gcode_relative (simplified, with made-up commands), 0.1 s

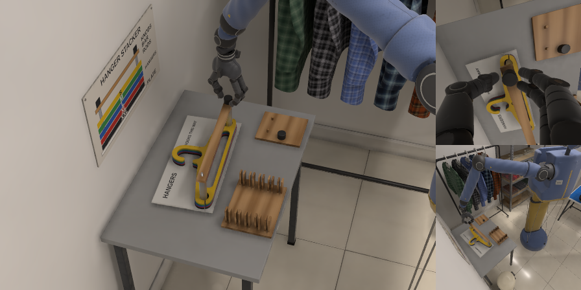R 37 -1072 948, 0 0 -100, -25 97 0, 37, tips 0 -30 177, 15 29 178, -15 29 178. Base. Camera 1211 302 2504, -45 -55 -71, -75 66 -3

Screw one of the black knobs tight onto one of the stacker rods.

G91 G1 X0.4 Y0.5 Z0.5 A0.0 B-0.3 C11.3 S37.1
